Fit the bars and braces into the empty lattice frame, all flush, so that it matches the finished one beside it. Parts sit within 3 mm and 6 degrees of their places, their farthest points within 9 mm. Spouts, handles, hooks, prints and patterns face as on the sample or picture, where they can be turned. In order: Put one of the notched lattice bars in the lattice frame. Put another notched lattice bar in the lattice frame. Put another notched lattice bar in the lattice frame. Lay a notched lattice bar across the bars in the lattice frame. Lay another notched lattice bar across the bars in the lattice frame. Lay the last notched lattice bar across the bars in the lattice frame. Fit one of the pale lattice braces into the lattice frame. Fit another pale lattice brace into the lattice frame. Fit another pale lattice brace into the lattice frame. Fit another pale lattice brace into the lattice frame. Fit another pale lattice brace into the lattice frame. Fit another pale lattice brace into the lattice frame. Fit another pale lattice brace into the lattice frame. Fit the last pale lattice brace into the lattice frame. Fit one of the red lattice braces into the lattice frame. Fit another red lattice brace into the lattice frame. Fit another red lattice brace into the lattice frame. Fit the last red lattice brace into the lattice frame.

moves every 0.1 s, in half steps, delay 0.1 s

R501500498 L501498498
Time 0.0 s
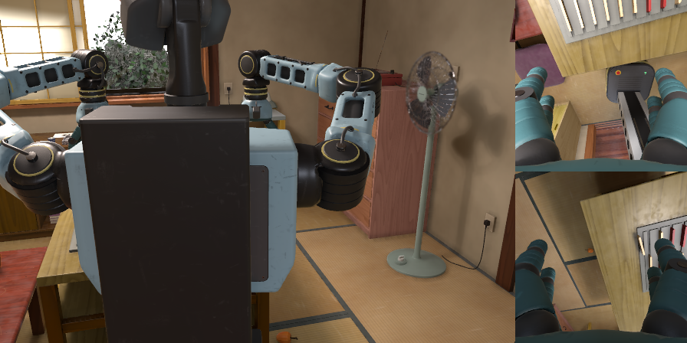C518 R500582542500600500400500497112t519434631i519566631m481566631r481434631e553538488 L402580523500600500600500502112t519566631i519434631m481434631r481566631e362537459

E492500
E471502
E440503
R503498497 E407505
E379506
E359507
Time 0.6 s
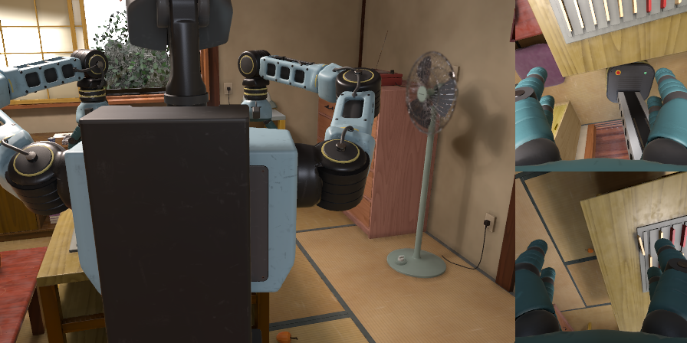C518 R500582542500600500400500497112t519434631i519566631m481566631r481434631e553538488 L402580523500600500600500503112t519566631i519434631m481434631r481566631e362537459

E350508
E352508
E366507
E391506
E423504
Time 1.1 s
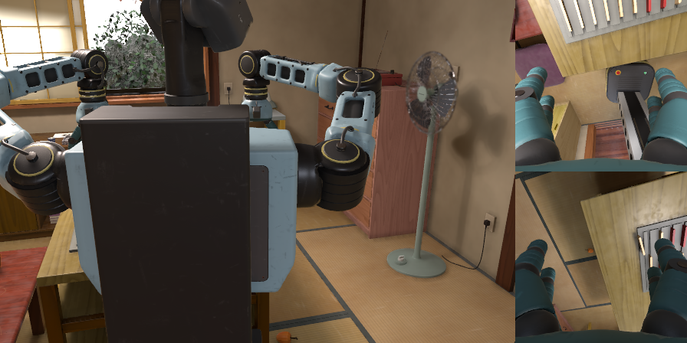C518 R500582542500600500400500497112t519434631i519566631m481566631r481434631e553538488 L402580523500600500600500503112t519566631i519434631m481434631r481566631e362537459

hold
hold
hold
hold
hold
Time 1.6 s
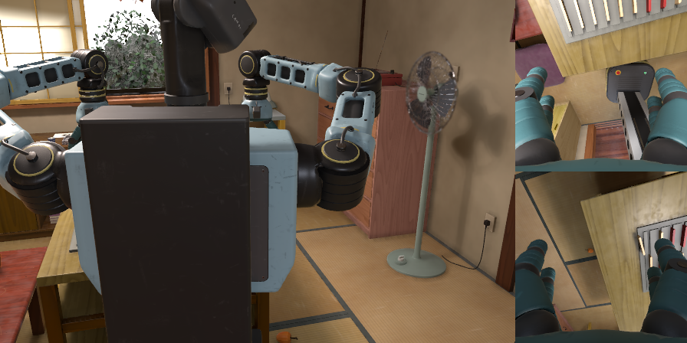C518 R500582542500600500400500497112t519434631i519566631m481566631r481434631e553538488 L402580523500600500600500503112t519566631i519434631m481434631r481566631e362537459

hold
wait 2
B500497502
B501493505
B501489509
B501485512
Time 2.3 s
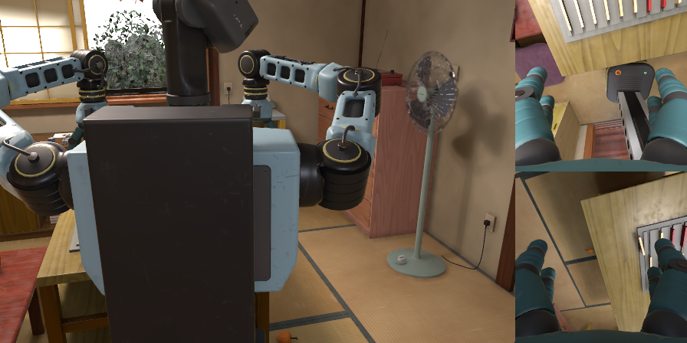C518 R500582542500600500400500496112t519434631i519566631m481566631r481434631e555538489 L403580523500600500600500504112t519566631i519434631m481434631r481566631e364537458

B501480515
B502476518
B503473521
B503469523
B503465526
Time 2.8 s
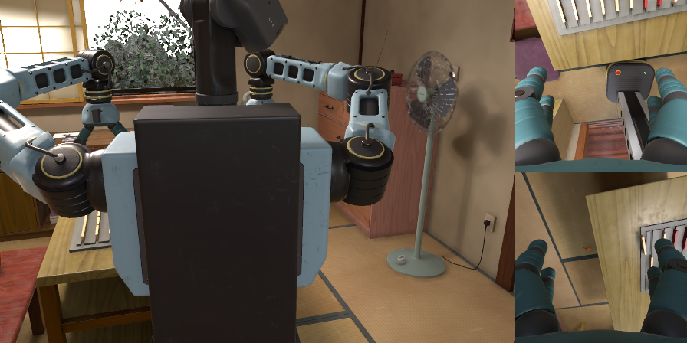C518 R504582545500600500401500489112t519434631i519566631m481566631r481434631e562538497 L408580519500600500599500511112t519566631i519434631m481434631r481566631e374537452

B503462529
L505498496 B504458532
B505455535
B505451538
B505448539
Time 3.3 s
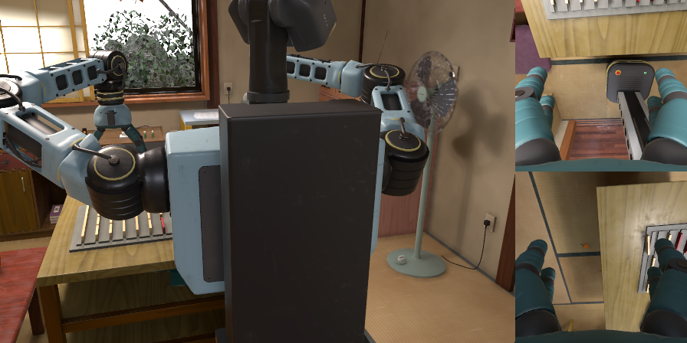C518 R510582552500600500403500477112t519434631i519566631m481566631r481434631e573538510 L418580513500600500597500523112t519566631i519434631m481434631r481566631e392537443

B506445541
B507443544
R502500499 B507440546
B507438548
B507436550
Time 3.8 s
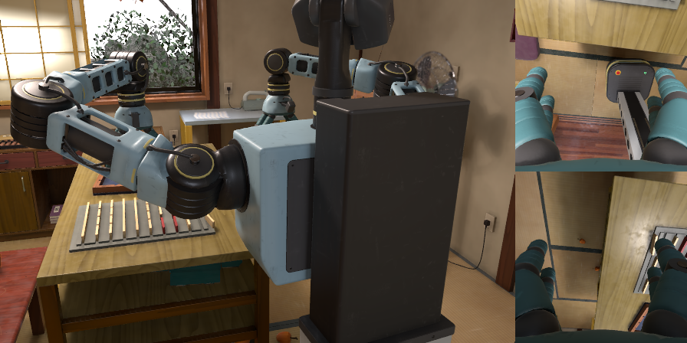C518 R516582561501600500408500461112t519434631i519566631m481566631r481434631e586538531 L432580508500600500592500539112t519566631i519434631m481434631r481566631e418537434

B507433551
B508431552
B508430554
B508429555
B509427556
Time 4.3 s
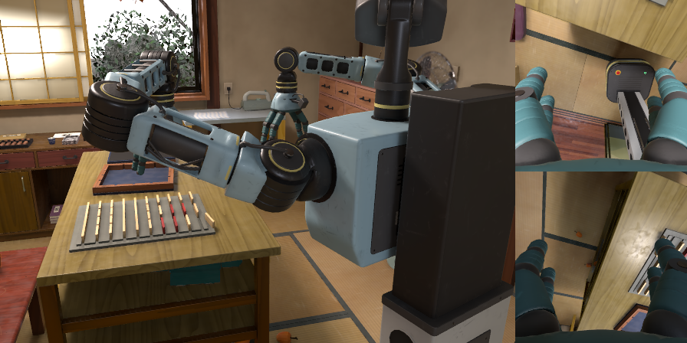C518 R522582573501600500418500443112t519434631i519566631m481566631r481434631e596538558 L450580505500600500582500557112t519566631i519434631m481434631r481566631e451537429

B509426557
B509425557
B509425557
B509424558
B509424558
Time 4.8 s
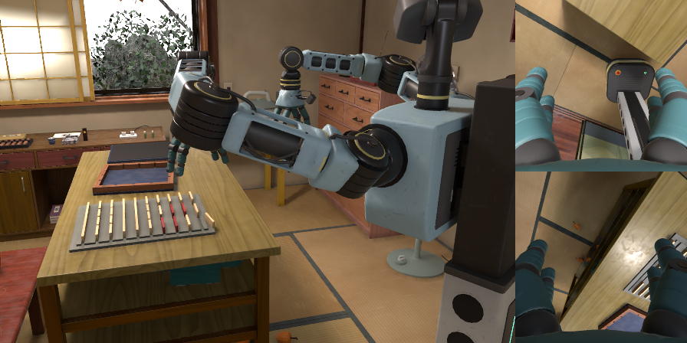C518 R525582588501600500432500427112t519434631i519566631m481566631r481434631e601538589 L470580506500600500568500573112t519566631i519434631m481434631r481566631e487537432

B509424558
B510425558
B510425558
B509426557
B508427556
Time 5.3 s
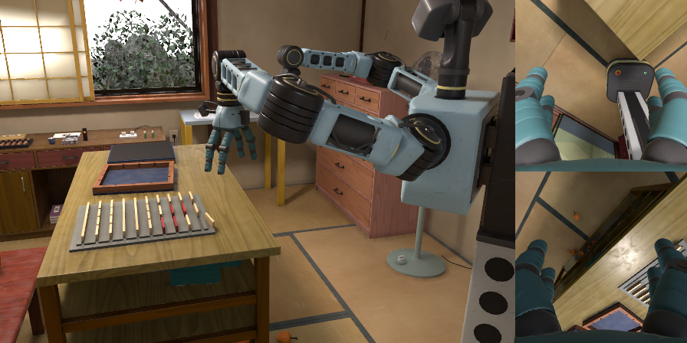C518 R525582603501600500449500414112t519434631i519566631m481566631r481434631e599538620 L489580511500600500551500586112t519566631i519434631m481434631r481566631e521537442

B508428555
B508429554
B508431553
B508433551
B508435550
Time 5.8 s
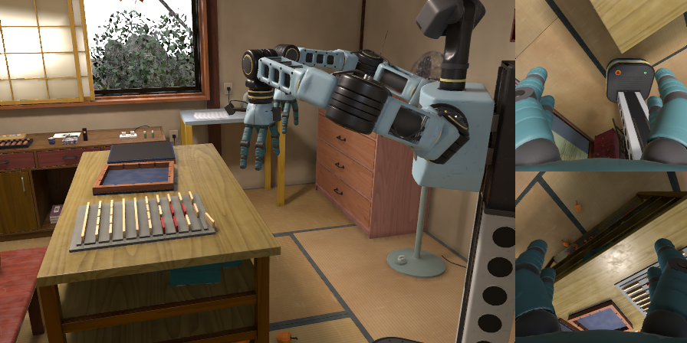C518 R522582617501600500468500405112t519434631i519566631m481566631r481434631e591538648 L505580519500600500532500595112t519566631i519434631m481434631r481566631e551537459

B507437548
B507440546
B506442544
B506445543
B505448540
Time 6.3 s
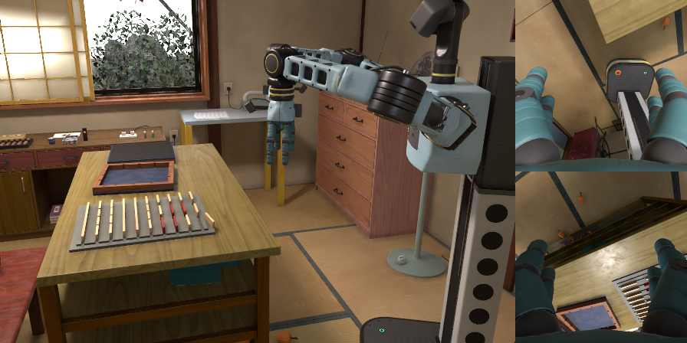C518 R517582627500600500484500401112t519434631i519566631m481566631r481434631e580538670 L518580528500600500516500599112t519566631i519434631m481434631r481566631e573537477

B505451538
B505454535
B505457533
B504461530
B503464527
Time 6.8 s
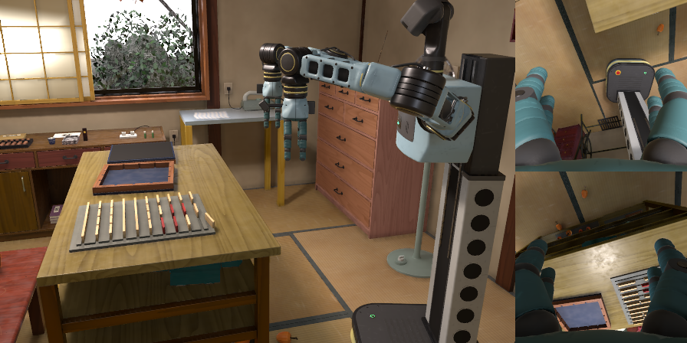C518 R512582635501600500497500400112t519434631i519566631m481566631r481434631e569538685 L525580537500600500503500600112t519566631i519434631m481434631r481566631e587537493

B502468524
B502472521
B502476518
B502480515
B501484513
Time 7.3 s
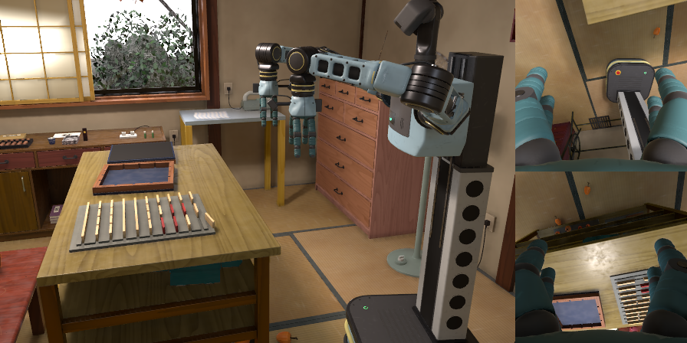C518 R509582639500600500505500400112t519434631i519566631m481566631r481434631e562538694 L530580542500600500495500600112t519566631i519434631m481434631r481566631e595537503

B501488510
B501492506
hold
hold
hold
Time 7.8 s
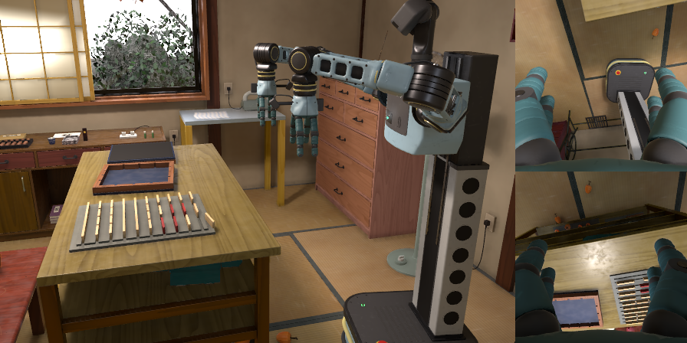C518 R508582640500600500507500400112t519434631i519566631m481566631r481434631e560538696 L531580544500600500493500600112t519566631i519434631m481434631r481566631e596537506

hold
hold
hold
B500499500
B501495501
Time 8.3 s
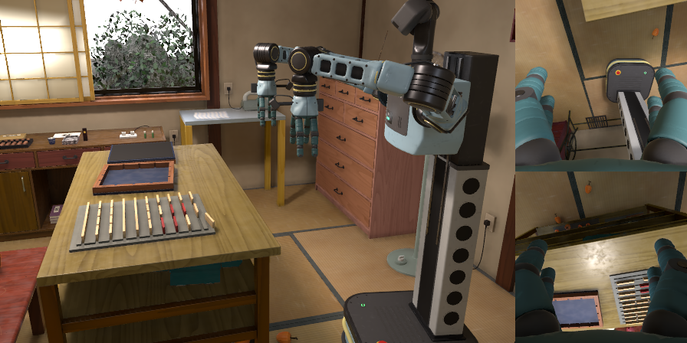C518 R508582640500600500507500400112t519434631i519566631m481566631r481434631e560538696 L531580543500600500493500600112t519566631i519434631m481434631r481566631e596537506

B502487502
B504478503
B505469505
B506461506
B507455507
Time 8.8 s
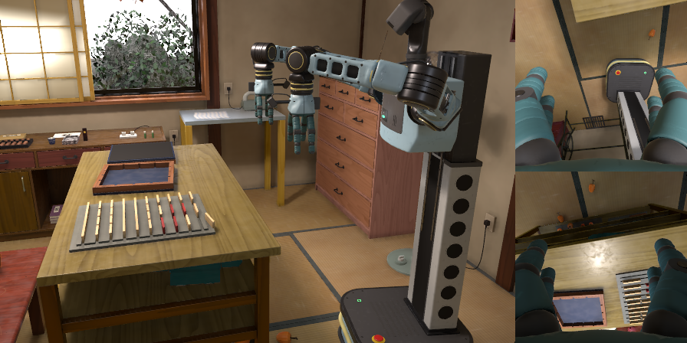C518 R505582651500600500508500400112t519434631i519566631m481566631r481434631e556538708 L529580555500600500492500600112t519566631i519434631m481434631r481566631e595537518

B509449508
B510443509
B510439510
B511435510
B511432510
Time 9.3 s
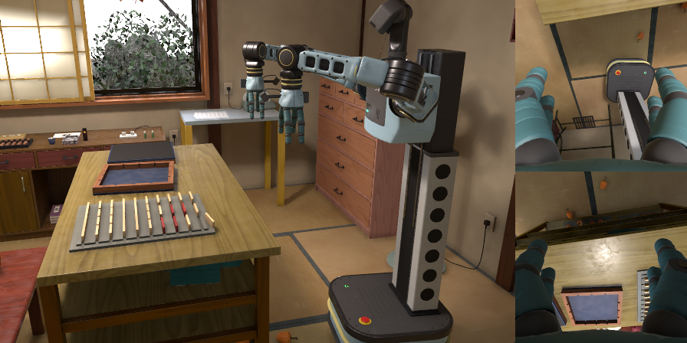C518 R496582677500600500512500401112t519434631i519566631m481566631r481434631e545538735 L524580581500600500488500599112t519566631i519434631m481434631r481566631e591537547

B512431511
B512431511
B512431511
B511432510
B511434510
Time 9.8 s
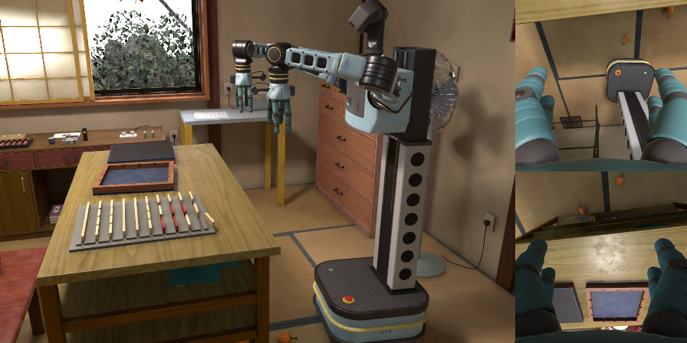C518 R485582708500600500516500401112t519434631i519566631m481566631r481434631e531538768 L516580613500600500484500599112t519566631i519434631m481434631r481566631e585537582

B511438509
B510443509
B508449508
B507455507
B506461506
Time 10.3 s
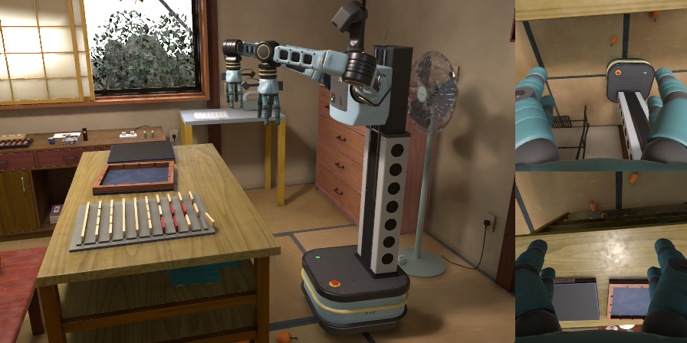C518 R475582732501600500519500402112t519434631i519566631m481566631r481434631e519538794 L509580639500600500481500598112t519566631i519434631m481434631r481566631e579537609

B505469505
B504477504
B503485502
hold
B503495501
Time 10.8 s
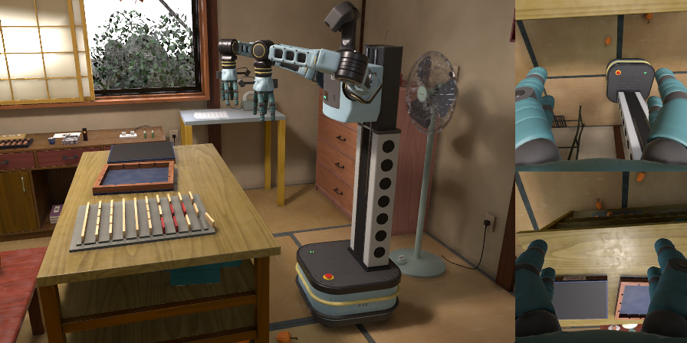C518 R471582742501600500520500402112t519434631i519566631m481566631r481434631e514538803 L506580649500600500480500598112t519566631i519434631m481434631r481566631e576537619

B509490501
B517481502
B524473503
B530466504
B535460504
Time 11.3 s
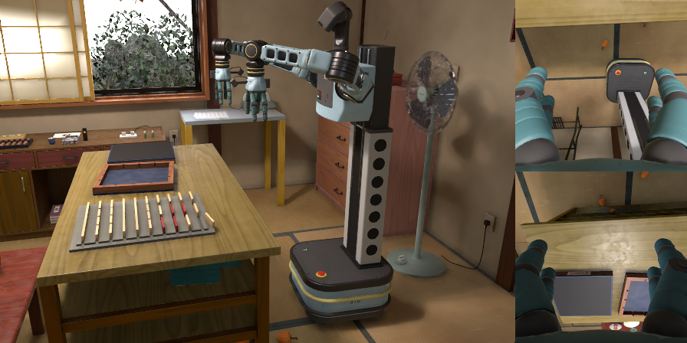C518 R459582749500600500521500402112t519434631i519566631m481566631r481434631e502538811 L495580656500600500479500598112t519566631i519434631m481434631r481566631e565537628

B539455504
B542452505
B544450505
B545450505
B544450505
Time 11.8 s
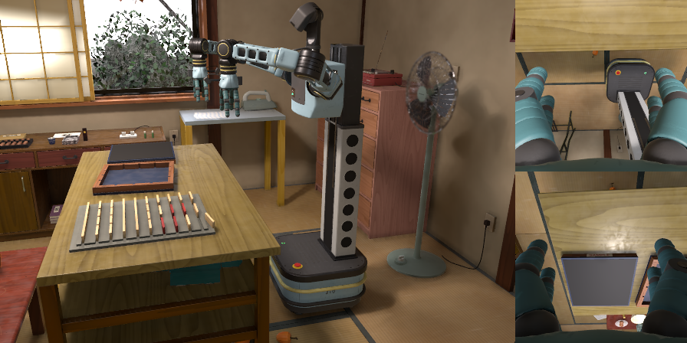C518 R431582767500600500523500403112t519434631i519566631m481566631r481434631e473538830 L469580675500600500477500597112t519566631i519434631m481434631r481566631e539537648

B542452505
B539456504
B535461504
B530466503
B524473503
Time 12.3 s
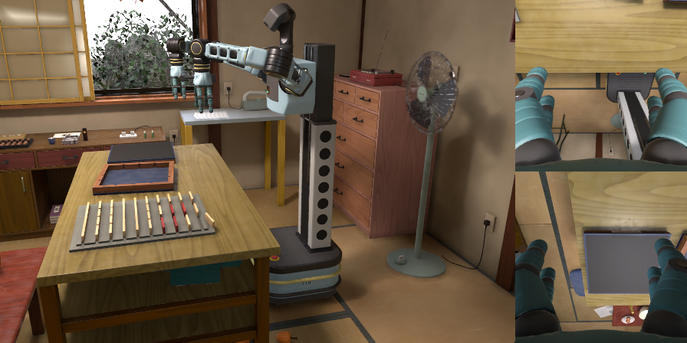C518 R406582782501600500524500403112t519434631i519566631m481566631r481434631e447538846 L445580691500600500476500597112t519566631i519434631m481434631r481566631e517537665

B517481502
B509489501
hold
hold
hold
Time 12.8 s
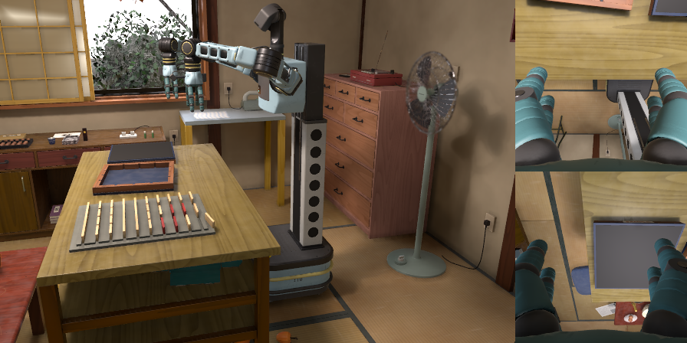C518 R401582786500600500525500403112t519434631i519566631m481566631r481434631e441538850 L440580695500600500475500597112t519566631i519434631m481434631r481566631e511537669

hold
hold
hold
hold
hold
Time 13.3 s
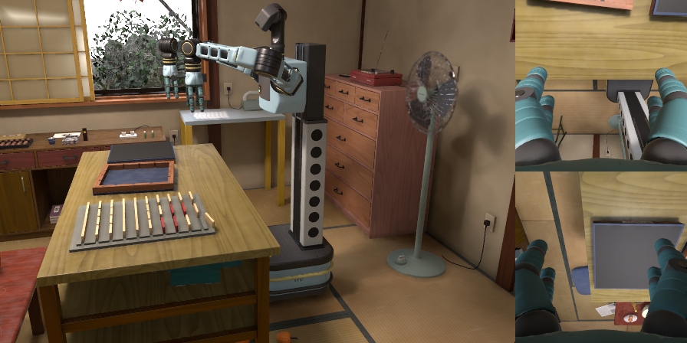C518 R400582786500600500525500403112t519434631i519566631m481566631r481434631e441538850 L440580695500600500476500597112t519566631i519434631m481434631r481566631e511537669

hold
hold
E501500
E513498
E540493
E574488
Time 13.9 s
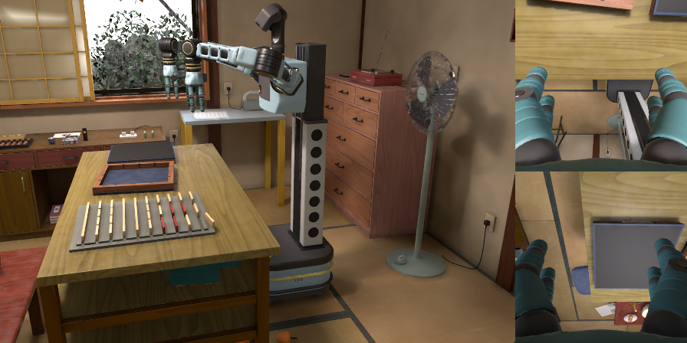C518 R401582786500600500525500403112t519434631i519566631m481566631r481434631e441538850 L440580695500600500475500597112t519566631i519434631m481434631r481566631e511537669

E605483
E624479
E628479
E614481
E586486
